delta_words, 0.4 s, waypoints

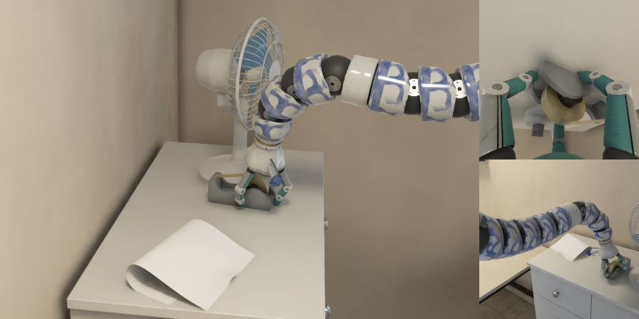R 61 640 1368, -11 96 27, -95 -18 25, 73, tips 0 -46 147, 38 22 147, -38 22 147. Camera 666, 1 38 93, 100 -3 0

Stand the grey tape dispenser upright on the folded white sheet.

R right 0 close 22t500525493i468482488m532481488
